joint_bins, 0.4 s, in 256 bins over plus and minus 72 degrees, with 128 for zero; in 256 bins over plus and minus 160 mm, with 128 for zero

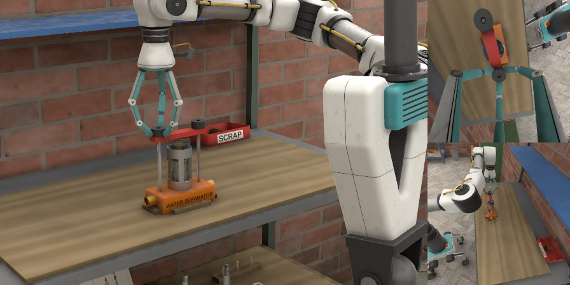R joints 109 27 -88 97 104 -96 -52, 603 -49 202, 0 1 -100, -54 84 1, 28, tips 0 -20 199, 18 9 199, -17 12 199. Torso joints 290. Base. Camera -491 1066 637, 61 -74 -29, -77 -64 -1

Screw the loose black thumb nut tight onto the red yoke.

131 128 122 128 131 132 208 19 128 128 128 126 129 128 128 126 128 131 128 128 128
